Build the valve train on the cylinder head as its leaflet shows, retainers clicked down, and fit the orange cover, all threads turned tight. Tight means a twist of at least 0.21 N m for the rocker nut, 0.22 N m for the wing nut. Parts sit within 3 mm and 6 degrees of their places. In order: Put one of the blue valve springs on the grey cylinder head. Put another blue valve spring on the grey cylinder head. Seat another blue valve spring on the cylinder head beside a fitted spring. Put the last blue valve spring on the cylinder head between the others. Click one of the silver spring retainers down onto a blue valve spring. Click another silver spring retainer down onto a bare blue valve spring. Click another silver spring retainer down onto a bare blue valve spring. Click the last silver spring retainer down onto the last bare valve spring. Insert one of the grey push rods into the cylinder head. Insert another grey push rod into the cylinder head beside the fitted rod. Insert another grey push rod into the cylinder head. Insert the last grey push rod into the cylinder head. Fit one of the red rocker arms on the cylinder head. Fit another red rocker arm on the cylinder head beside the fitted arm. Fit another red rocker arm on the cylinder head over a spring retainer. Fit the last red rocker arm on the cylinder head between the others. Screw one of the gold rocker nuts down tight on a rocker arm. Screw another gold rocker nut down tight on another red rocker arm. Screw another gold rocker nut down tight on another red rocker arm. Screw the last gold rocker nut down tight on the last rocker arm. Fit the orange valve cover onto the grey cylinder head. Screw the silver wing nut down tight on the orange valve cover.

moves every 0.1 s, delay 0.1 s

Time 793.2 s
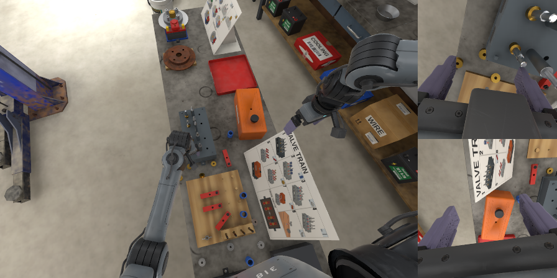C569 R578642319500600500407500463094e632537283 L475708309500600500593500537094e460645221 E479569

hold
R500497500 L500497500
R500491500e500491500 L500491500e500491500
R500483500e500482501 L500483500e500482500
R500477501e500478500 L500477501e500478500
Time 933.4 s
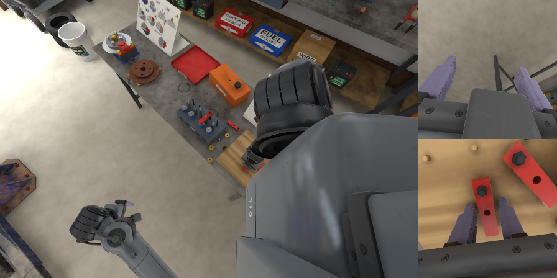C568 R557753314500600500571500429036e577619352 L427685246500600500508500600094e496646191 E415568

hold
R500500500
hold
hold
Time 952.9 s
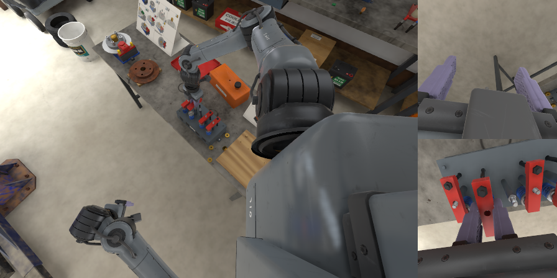C568 R483712388500600499571499429021e540596377 L427685246500600500508500600094e496646191 E415568

R500502502501500500500
hold
R500500499
hold
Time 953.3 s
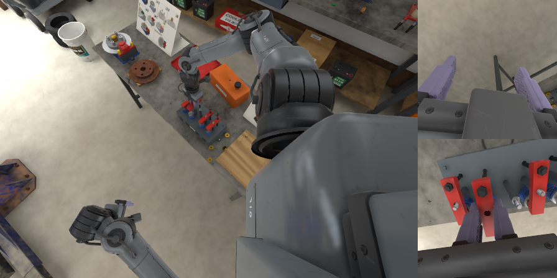C568 R483713389500600500571500429021e539598376 L427685246500600500508500600094e496646191 E415568

hold
hold
R501504501
R502507501501501501500
R502508500
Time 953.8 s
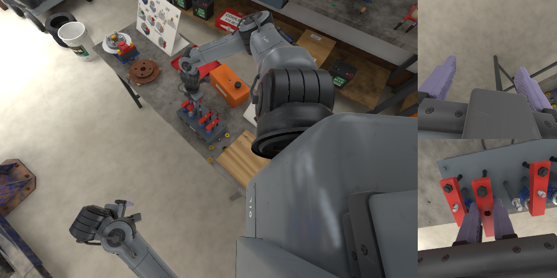C568 R483715389500600500571500429021e539599376 L427685246500600500508500600094e496646191 E415568

R501509500
R499511500
R500513500
R500512500
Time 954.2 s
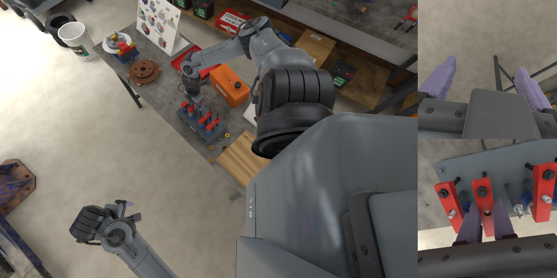C568 R483719389499600500570501429021e539602375 L427685246500600500508500600094e496646191 E415568

R500509501
R500506501
R500503500
hold
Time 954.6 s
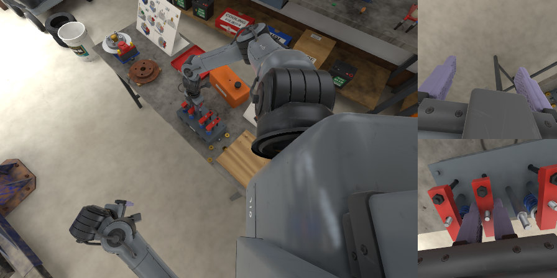C568 R483723389499600501570501429021e538606373 L427684246500600500508500600094e496646191 E415568

hold
R500501500500500500517
hold
hold
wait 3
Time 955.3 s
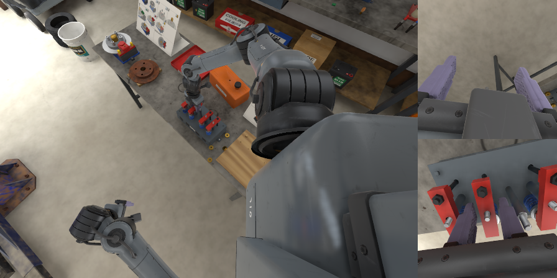C568 R483723389499600501570501429038e538606373 L427685246500600500508500600094e496646191 E415568

R500491499500499500500
R500474497
R500464494500497500500
R499465486500493500500
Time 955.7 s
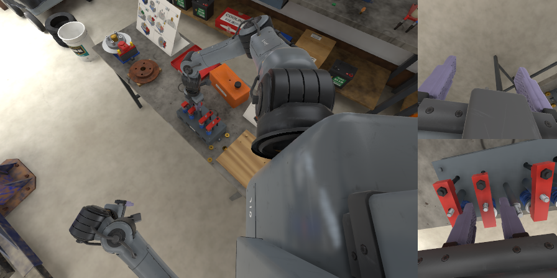C568 R483716388499600501571501430038e539601375 L427684246500600500508500600094e496646191 E415568

R500476473500485500500
R500491462499475499500
R503506453499466499500
R505518449500458500500
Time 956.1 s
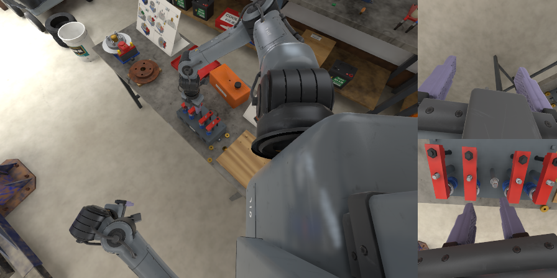C568 R483708374500600500589500454038e541591378 L427685246500600500508500600094e496646191 E415568

R509524448500453500500
R511526449500450500500
R513529453500450500500
R516534456499454500500
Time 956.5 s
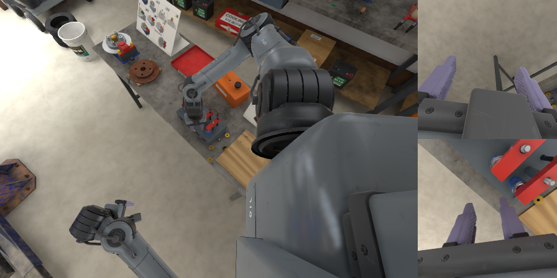C568 R487719352500600500597500526038e541600375 L427685246500600500508500600094e496646191 E415568

R518537458499458500500
R520538460500461500500
R521537462500465500500
R522535465500471500500
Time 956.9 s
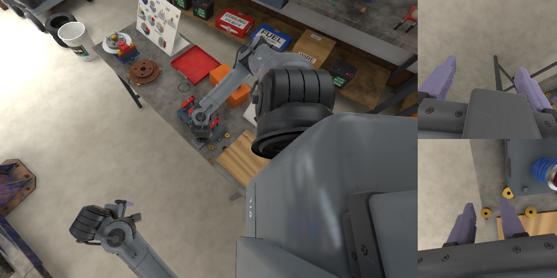C568 R496736333500600500562500578038e541613369 L427685246500600500508500600094e496646191 E415568

R520531472500478501500
R515526481500487501500
R508517490500494500500
R502507496
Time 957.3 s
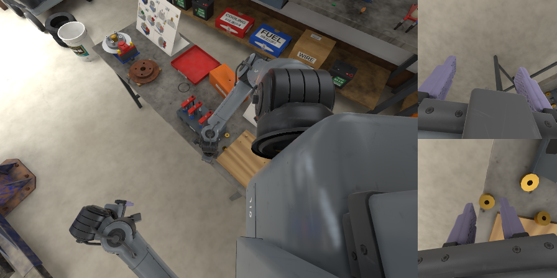C568 R504749322500600500537500593038e541623362 L427685246500600500508500600094e496646191 E415568

hold
hold
hold
R500505501
R500510502
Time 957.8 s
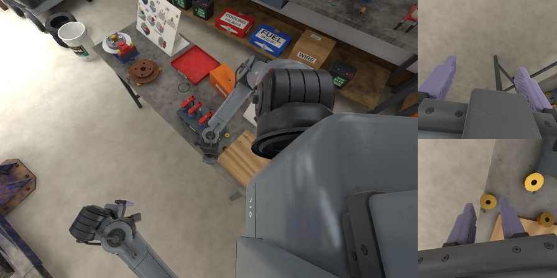C568 R504749322500600500537500593038e541624361 L427685246500600500508500600094e496646191 E415568

R500511501
R500509500
R500506500
R500503500
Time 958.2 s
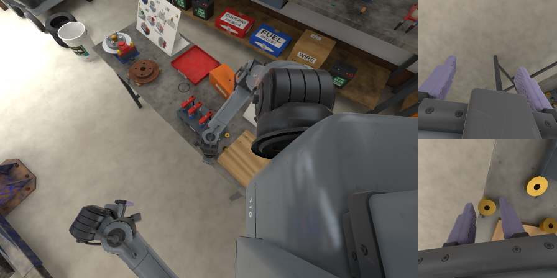C568 R504754322500600500537500593038e541627358 L427685246500600500508500600094e496646191 E415568

hold
hold
R500500500500500500462
hold
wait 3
